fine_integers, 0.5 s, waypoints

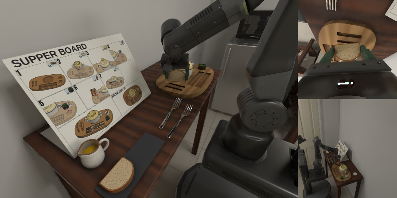R 393 -57 79, 5 -43 -90, 96 27 -7, 85. Base. Camera 122 530 365, 50 -67 -54, -81 -59 -2
39339,-5694,7896,16653,22432,-4608,8511,0,0,0

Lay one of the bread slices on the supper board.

39804,-7714,6279,19440,20321,-4019,7919,-3,1,1
